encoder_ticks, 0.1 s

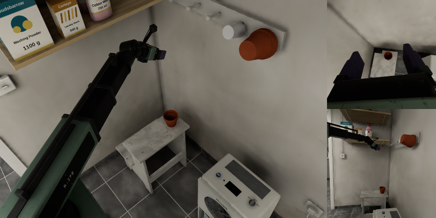R joints 56 123 119 -19 -38 29, 454 -674 1164, 27 -77 -59, -96 -28 -7, 83. Torso joints 801. Base. Camera -378 -124 1878, 56 -37 -74, -63 -77 -9
2689,123,119,1831,1612,2373,83,801,0,0,2048

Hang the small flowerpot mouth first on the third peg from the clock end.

2689,122,118,1822,1622,2380,83,774,0,0,2048
